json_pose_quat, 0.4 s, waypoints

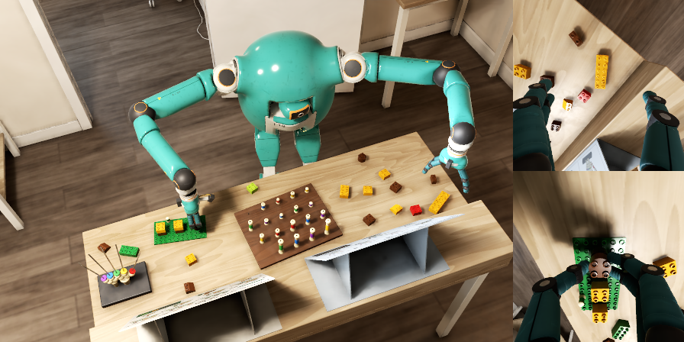R 488 -388 815, 2 -1 -100, 100 10 2, 23, tips 0 -20 145, 12 20 146, -12 20 146. L 483 498 908, 0 0 -100, 70 71 1, 126, tips 0 75 145, 12 -74 147, -12 -74 147. Base. Camera 1487 -147 2362, -61 0 -79, 8 100 -6
{"right": {"position": [0.488, -0.388, 0.815], "rotation": [0.010, 0.672, 0.740, 0.003], "gripper": 0.023, "thumb": [0.000, -0.020, 0.145], "index": [0.012, 0.020, 0.146], "middle": [-0.012, 0.020, 0.146]}, "left": {"position": [0.483, 0.498, 0.908], "rotation": [0.000, 0.378, 0.926, 0.003], "gripper": 0.126, "thumb": [0.000, 0.075, 0.145], "index": [0.012, -0.074, 0.147], "middle": [-0.012, -0.074, 0.147]}, "base": [0.000, 0.000, 0.000]}

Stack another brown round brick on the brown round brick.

{"right": {"position": [0.488, -0.388, 0.807], "rotation": [0.010, 0.659, 0.752, 0.003], "gripper": 0.007, "thumb": [0.000, -0.003, 0.138], "index": [0.012, 0.007, 0.142], "middle": [-0.012, 0.006, 0.141]}, "left": {"position": [0.483, 0.499, 0.908], "rotation": [0.003, 0.378, 0.926, 0.000]}}
